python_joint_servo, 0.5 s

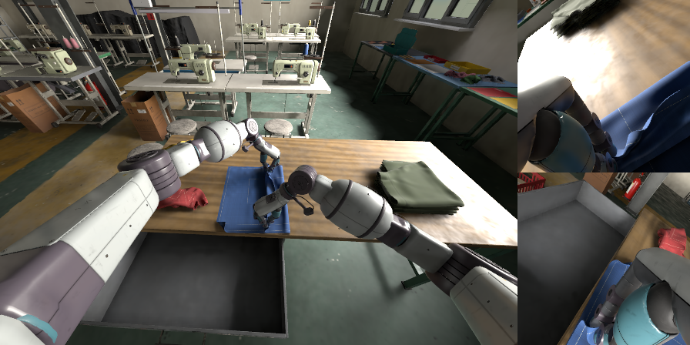R joints 57 40 -54 112 76 -70 -40, 533 -30 839, -1 0 -100, -7 100 0, 0, tips 20 50 153, 31 62 155, 8 61 154. L joints 89 12 -80 48 105 -62 -68, 848 -56 838, 1 1 -100, 3 100 1, 0, tips 22 -46 154, 30 -62 155, 11 -61 155. Torso joints 500. Base. Head 0 45. Camera 184 0 1471, 71 0 -71, 0 -100 0
right.servo_j([0.986, 0.691, -0.951, 1.958, 1.318, -1.230, -0.691])
right.gripper.move(0.000)
right.move_thumb(0.020, 0.050, 0.153)
right.move_index(0.031, 0.062, 0.155)
right.move_middle(0.008, 0.061, 0.154)
left.servo_j([1.561, 0.215, -1.394, 0.837, 1.826, -1.089, -1.179])
left.gripper.move(0.000)
left.move_thumb(0.022, -0.046, 0.154)
left.move_index(0.030, -0.062, 0.155)
left.move_middle(0.011, -0.061, 0.155)
torso.move(0.500)
base.move(0.000, 0.000, 0.000)
head.move(0.000, 0.786)

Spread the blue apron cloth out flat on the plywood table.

right.servo_j([0.986, 0.726, -0.931, 1.979, 1.347, -1.237, -0.695])
right.move_thumb(0.026, 0.086, 0.135)
right.move_index(0.028, 0.036, 0.142)
right.move_middle(0.008, 0.048, 0.147)
left.servo_j([1.570, 0.198, -1.393, 0.837, 1.817, -1.091, -1.157])
left.move_thumb(0.026, -0.086, 0.135)
left.move_index(0.028, -0.036, 0.142)
left.move_middle(0.007, -0.048, 0.148)
